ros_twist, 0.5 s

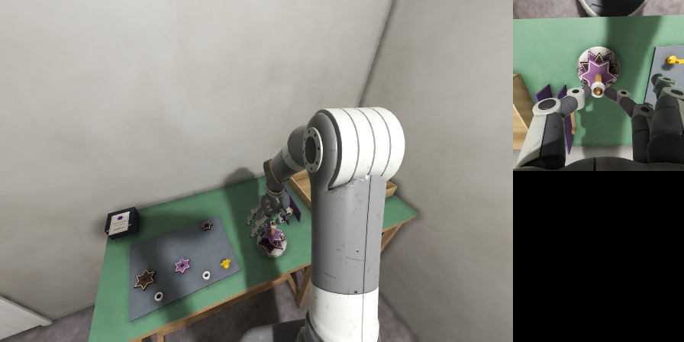R 524 0 162, 0 0 -100, -17 99 0, 21, tips 0 -24 176, 30 98 175, 0 20 177, -30 97 175. Base. Camera 24 144 854, 77 -11 -63, -15 -99 0

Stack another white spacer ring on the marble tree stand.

twist: {linear: {x: 0.000, y: 0.000, z: -0.106}, angular: {x: 0.00, y: 0.00, z: 0.00}}
gripper: {position: 0.007}
thumb: {thumb_x: 0.000, thumb_y: 0.000, thumb_z: 0.000}
index: {index_x: 0.000, index_y: 0.000, index_z: 0.000}
middle: {middle_x: 0.000, middle_y: 0.000, middle_z: 0.000}
ring: {ring_x: 0.000, ring_y: 0.000, ring_z: 0.000}
cmd_vel: {linear: {x: 0.000, y: 0.000}, angular: {z: 0.000}}
